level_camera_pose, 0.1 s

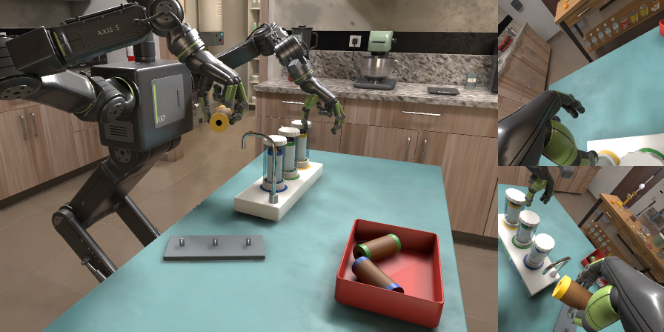R -56 179 774, -1 100 0, 100 1 -1, 31, tips 15 22 124, 24 69 125, 6 69 125, -10 43 56, -22 41 51. L 198 263 1010, -5 100 1, -99 -5 12, 64, tips 15 -8 125, 24 -87 125, 7 -87 125, -10 -41 66, -21 -39 60. Base. Camera 432, 0 35 94, 100 -1 0
R486545443499600500600501499031t500500500i500500500m500500500r500500500l500500500 L550566503495600501401495512064t500500500i500500500m500500500r500500500l500500500 B500500500

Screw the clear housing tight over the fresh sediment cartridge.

R486545443499600500600501499016t501516496i499493498m500492497 L541565508497600500403498477066t501502500
